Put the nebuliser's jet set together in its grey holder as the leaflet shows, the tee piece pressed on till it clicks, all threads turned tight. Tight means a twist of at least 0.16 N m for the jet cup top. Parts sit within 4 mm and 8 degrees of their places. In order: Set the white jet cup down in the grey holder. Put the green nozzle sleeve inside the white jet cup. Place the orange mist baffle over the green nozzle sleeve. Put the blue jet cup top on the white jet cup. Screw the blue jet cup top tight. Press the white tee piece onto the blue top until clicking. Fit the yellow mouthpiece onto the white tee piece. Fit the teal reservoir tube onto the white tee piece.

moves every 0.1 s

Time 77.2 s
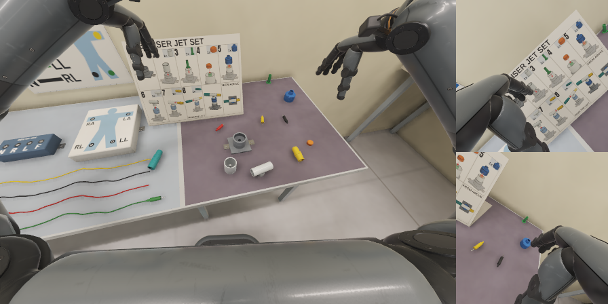C555 R572558352499600500496500600096t517487622i529606624m506607625r482607621e622563270 L445551359500600499504499400096t517513622i529394623m506393625r482393621e386547282

hold
B500500504
B500500515
B500500531
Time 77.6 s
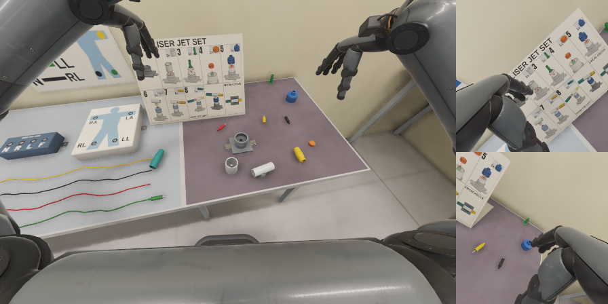C555 R572558352499600500496500600096t517487622i529606624m506607625r482607621e622563269 L445551359500600499504499400096t517513622i529394623m506393625r482393621e386547284

R498500500 L498500500 B500500546
R497499501 L497500499 B500500558
L497500499 B500500566
B500500571
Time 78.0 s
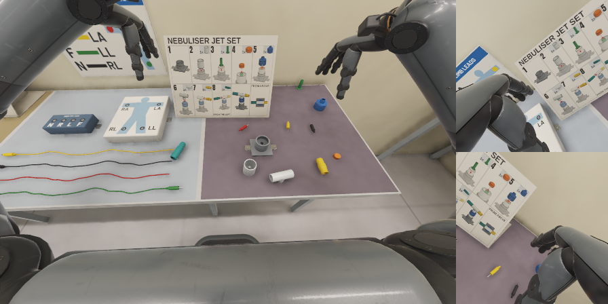C555 R572558352499600500495500600096t517487622i529606624m506607625r482607621e623563267 L445551359500600499505499400096t517513622i529394623m506393625r482393621e388547285

R500500499 B500500574
B500500573
R499500500 B500500570
B500500563
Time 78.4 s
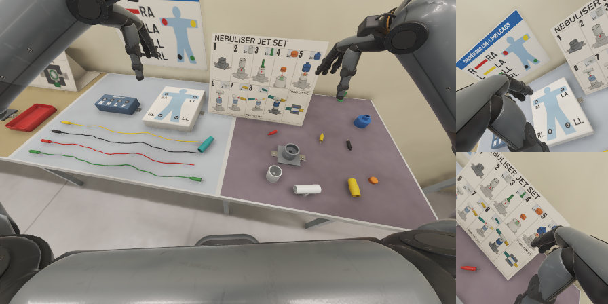C555 R572558352499600500496500600096t517487622i529606624m506607625r482607621e622563271 L445551359500600499504499400096t517513622i529394623m506393625r482393621e386547282

B500500553
R502500499 B500500540
L502500500 B500500526
B500500511
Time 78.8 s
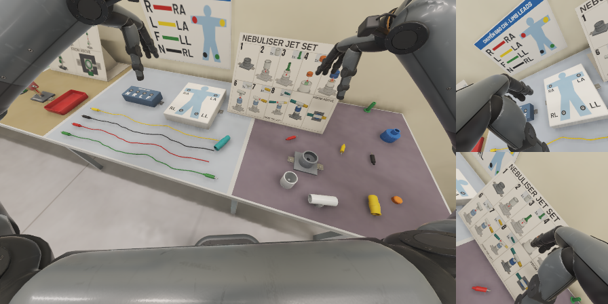C555 R572558352499600500496500600096t517487622i529606623m506607625r482607621e622563270 L445551359500600499504499400096t517513622i529394623m506393625r482393621e386547283

R502500499 L502499501
L502499500
hold
hold
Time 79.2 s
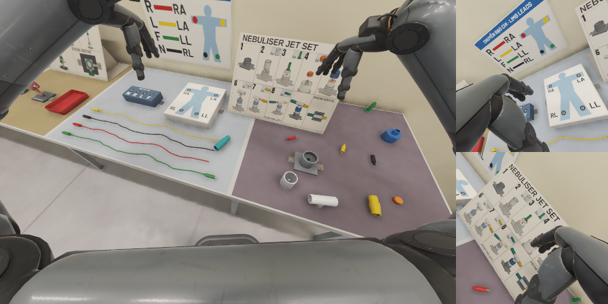C555 R572558352499600500496500600096t517487622i529606623m506607625r482607621e622563270 L445551359500600499504499400096t517513622i529394623m506393625r482393621e386547282

hold
hold
Lr501507501
Lr503532498
Lr505561475
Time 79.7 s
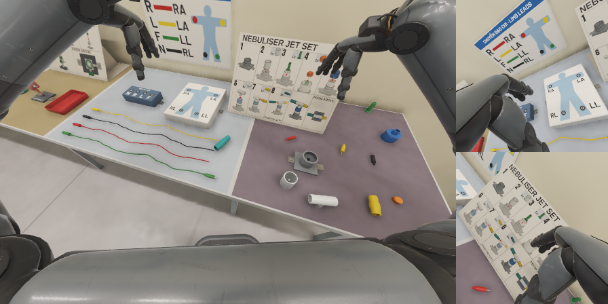C555 R572558352499600500496500600096t517487622i529606623m506607625r482607621e622563270 L445551359500600499504499400096t517513622i529394623m506393625r483405622e386547282

Lr504556450
Lr502531454
hold
Lr500501492
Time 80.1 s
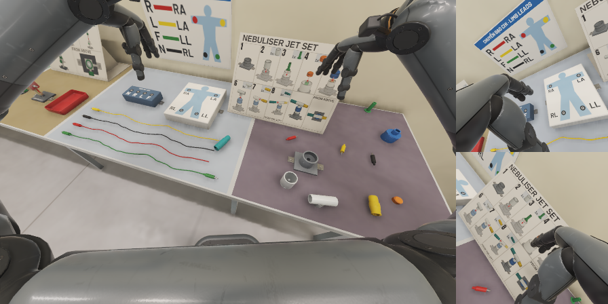C555 R572558352499600500496500600096t517487622i529606623m506607625r482607621e622563270 L445551359500600499504499400096t517513622i529394623m506393625r487461572e386547282

Lr500500495
L505499497500501500500t500495501i500504501m500505500r500499496
L514498492500502500500t500490502i499510501m500511500
L526497485500504500500t500487502i499507501m500512500
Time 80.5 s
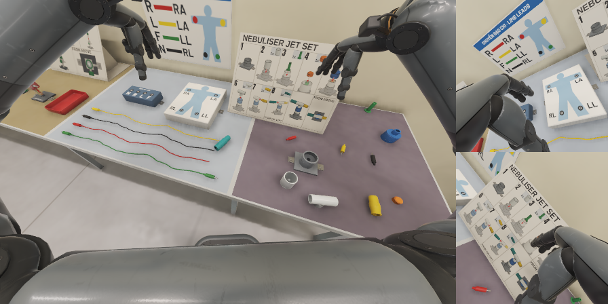C555 R572558352499600500496500600096t517487622i529606623m506607625r482607621e622563270 L448550357500600499503499400094t517509623i529399625m506398625r487460567e387547283

L539496479500506500500t500495501i500505500m500505500
L548496474500507500500i500504500m500504500e513496518
L554496471500508500500t500502500e515485517
L556496469500508500500e520482520
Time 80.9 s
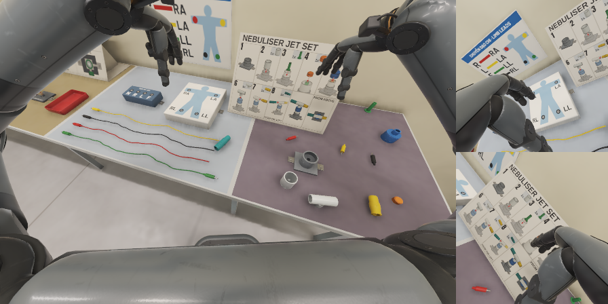C555 R572558352499600500496500600096t517487622i529606623m506607625r482607621e622563270 L467549347500600499493499400080t517503625i528406625m506406625r487460567e392544290

L557497468500508500500t500499499i500501500e523480521
L558499468500509499500t500497499e526480521
L557500468500509499500t500496500e531485523
L557500468500509499500t500496501i500503500m500503500r500500499e534478520
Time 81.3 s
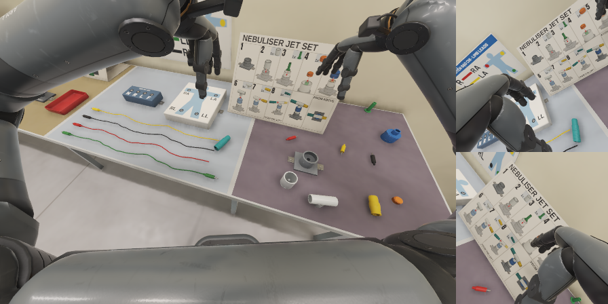C555 R572558352499600500496500600096t517487622i529606623m506607625r482607621e622563270 L492548333500600500481500402077t517501624i528407625m506407625r487460567e404536300

L557501468500508500500t500499500i500501500m500501500r500500499e537476519
L556503469500508500500m500499500r500499500e542483519
L555509470500508499500i500499500r500500501
L553519471500508499500i500499500m500499500
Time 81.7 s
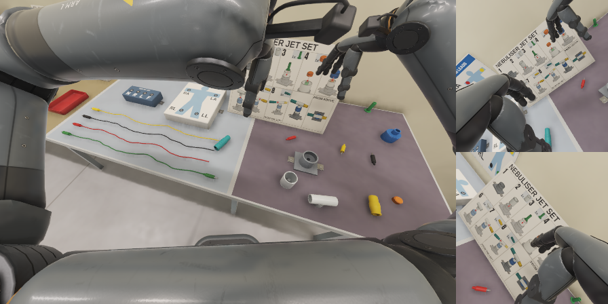C555 R572558352499600500496500600096t517487622i529606623m506607625r482607621e622563270 L516550320499600500469500405075t517499624i528408625m506407625r487459567e422528308

L549529473500508499500
L543540476500507499500
L536548480500505499500
L529554484500504499500
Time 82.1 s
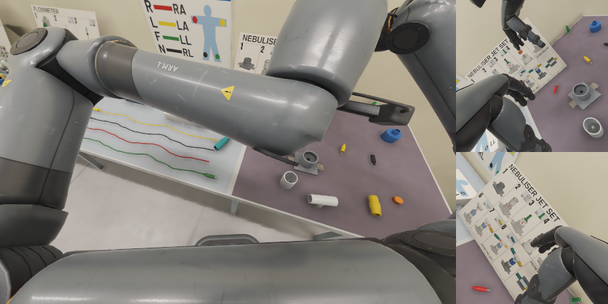C555 R572558352499600500496500600096t517487622i529606623m506607625r482607621e622563270 L533563311499600500461500408076t517500624i528407625m506407625r487460567e439532312

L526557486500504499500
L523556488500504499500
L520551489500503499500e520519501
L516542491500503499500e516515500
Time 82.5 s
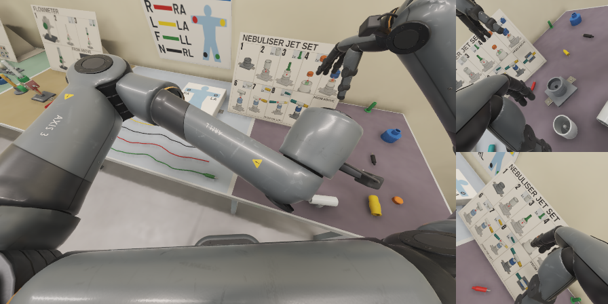C555 R572558352499600500496500600096t517487622i529606623m506607625r482607621e622563270 L545590304499600500455500410076t517500624i528407625m506407625r487460567e449541314

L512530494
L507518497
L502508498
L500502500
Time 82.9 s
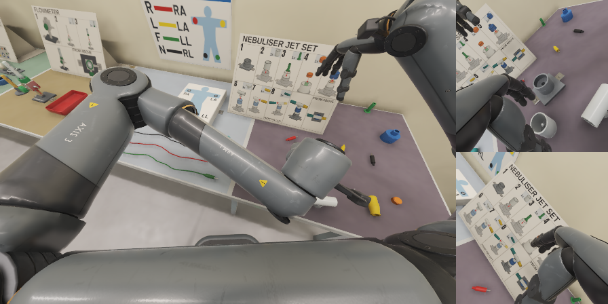C555 R572559352499600500496500600096t517487622i529606623m506607625r482607621e622564270 L549599302500600500454500411076t517500624i528407625m506407625r487460567e453545314

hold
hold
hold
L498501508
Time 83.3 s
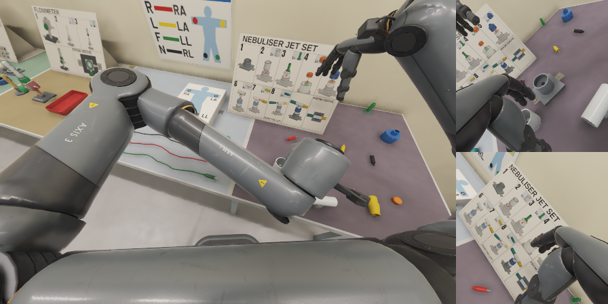C555 R572559352499600500496500600096t517487622i529606623m506607625r482607621e622564270 L549599302500600500454500411076t517500624i528407625m506407625r487460567e453545314

L495502517
L493503525
L492504528
L493503524
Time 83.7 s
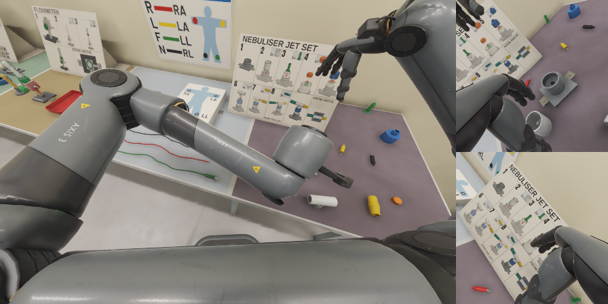C555 R572559352499600500496500600096t517487622i529606623m506607625r482607621e622564270 L546601312500600500454500411076t517500624i528407625m506407625r487460567e447546314

L495502517
L498501508
hold
hold
hold
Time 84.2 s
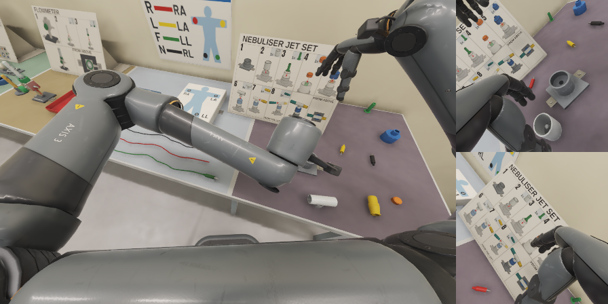C555 R572559352499600500496500600096t517487622i529606623m506607625r482607621e622564270 L545601316500600500454500411076t517500624i528407625m506407625r487460567e444547314

L500511500500501500500t500495500i500505500m500505500e500502500
L500521500e502507500
L500523500t500495500i500505500m500505500e502509500
L500519500t500491500i500504500m500504500r500500499
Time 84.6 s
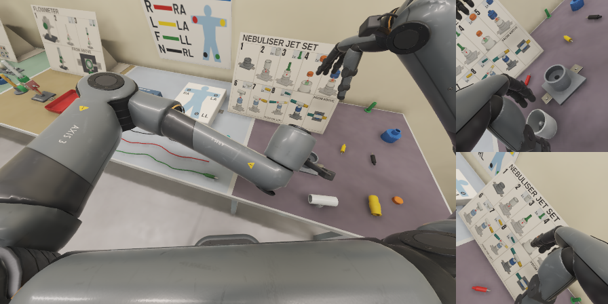C555 R572558352499600500496500600096t517487622i529606623m506607625r482607621e622563270 L545606316500600500453500412068t517496624i527412625m506411625r487460567e445548314

L500511500t500498500i500501500m500501500
hold
Lt500503500
hold
L500500500t500497500i500503500m500503500
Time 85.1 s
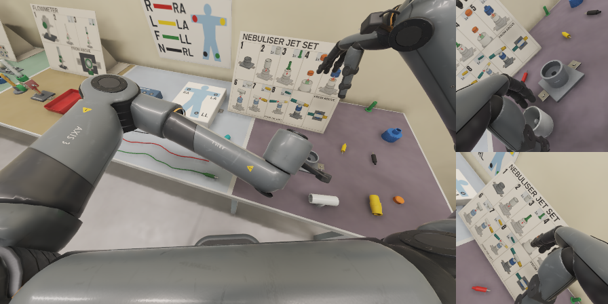C555 R572557352499600500496500600096t517487622i529606623m506607625r482607621e622563271 L545609316500600500453500412063t517493624i527413625m506413625r487460566e445549314

L500502500t500495500i500505500m500505500
L499503500m500505500
Lt500496500i500505500m500505500
Lt500496500i500505500m500505500
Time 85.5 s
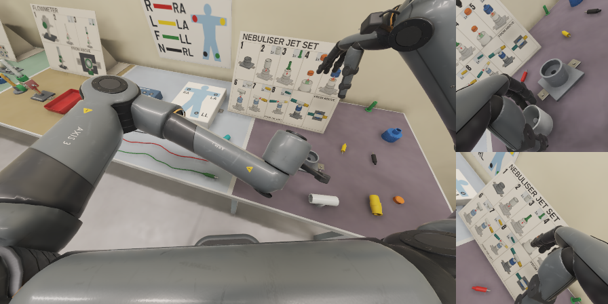C555 R572557352499600500496500600096t517487622i529606623m506607625r482607621e622563271 L545610316500600500453500412052t517488624i527420625m506419625r487460566e445549314

Lt500496500i500505500m500505500
Lt500496500i500505500m500505500
Lt500496500i500505500m500505500
Lt500496500i500505500m500505500
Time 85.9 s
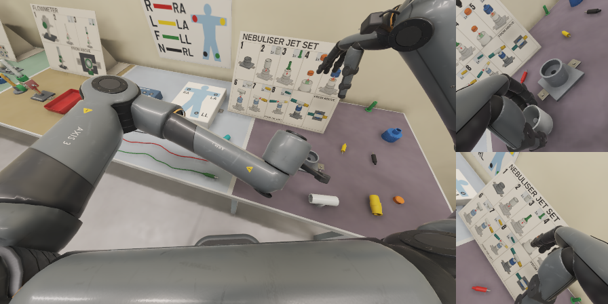C555 R572557352499600500496500600096t517487622i529606623m506607625r482607621e622563271 L545610316500600500453500412041t517483624i526426625m506425625r487460566e445549314

Lt500496500i499505500m500505500
Lt500496500i499505500m500505500
Lt500501500i500501500m500502500
Lt500494499i500503499m500502499
L500500500t501487498i500505499m500504498r500500497
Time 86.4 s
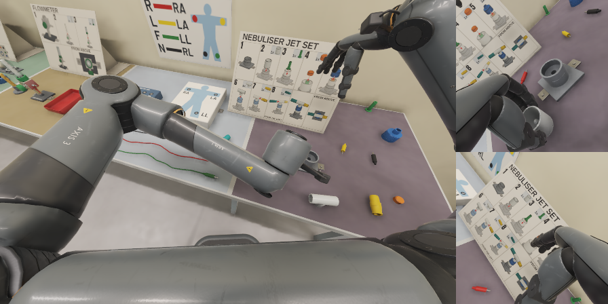C555 R572557352499600500496500600096t517487622i529606623m506607625r482607621e622563271 L545610316500600500453500412037t517483624i526429625m506429625r487460566e445549314

Lt501482497i499507499m500506498
R501500499500499500500 L500498500t501484497i499507498r500500497
R509502496500494500500 L502488500t501484497i499510498m500509498r500500497
R518504491500489500500 L505477501r500500497
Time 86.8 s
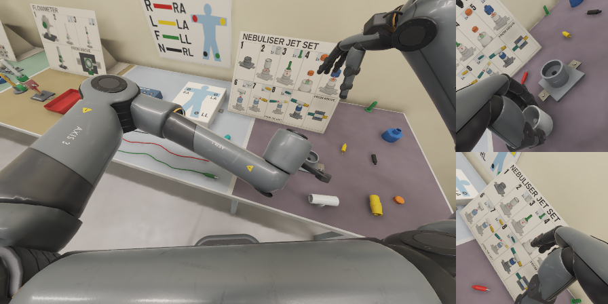C555 R573557351499600500494500600096t517487622i529606623m506607625r482607621e622564269 L545610316500600500453500412034t517480624i526429625m506429624r487460563e445548314

R528506486500482500500 L519470504r500500497
R536507482499476500500 L534468508
R544509479499472500500 L544469510i499509498r500499497e540482496
R548510478499470499500e500513478 L546473511
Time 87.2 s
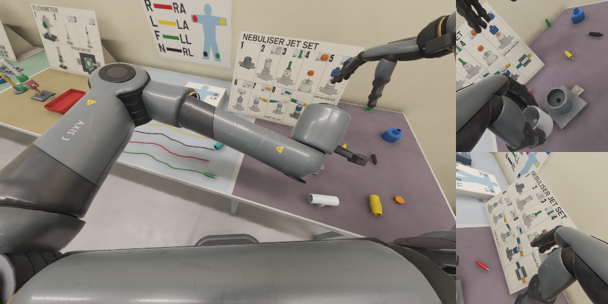C555 R589561344499600500460499592096t517487622i529606623m506607625r482607621e622573260 L558595320500600500453500412034t517480624i526430625m506429625r487460559e456542313

R543509480500471499500e503501480 L539482509
R535506482500476500500e506492483 L529494506r500499499
R526505487499482500500e507488486 L516507504
R517503492499488499500e506486489 L507514503
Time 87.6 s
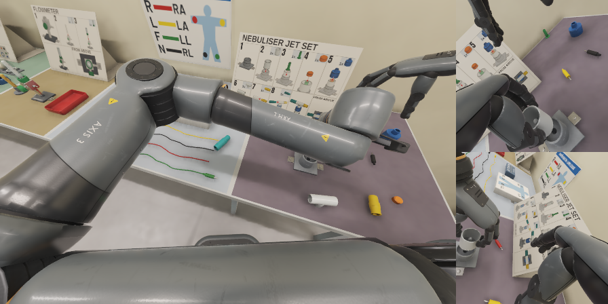C555 R604565336499600501430499571096t517487622i529606623m506607625r482607621e624573252 L571593323499600500453500412034t517480624i526430625m506429625r487458557e468541311

R508501496e504490494 L501511501
L500504500
hold
R500500500
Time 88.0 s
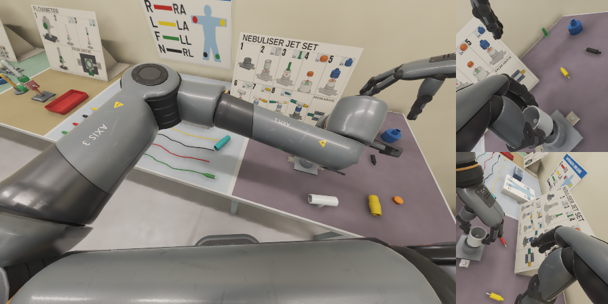C555 R607565335500600500427500568096t517487622i529606623m506607625r482607621e625571251 L572596323500600500453500412034t517480624i526430625m506429625r487458557e469542310

L499501500
R500500500 L498505498501500500500
L496508496
R499499500500499500500 L497507496
